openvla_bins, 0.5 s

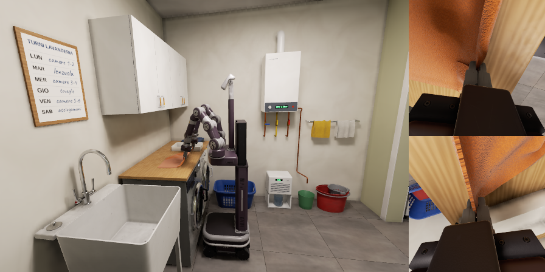R -131 136 2092, -12 89 45, -97 -20 14, 7. L -189 212 1778, -16 96 21, 97 19 -14, 5. Base. Camera 1484, -3 -98 -19

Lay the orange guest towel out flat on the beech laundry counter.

167 156 134 119 140 106 14 156 148 134 124 141 106 0 128 128 128
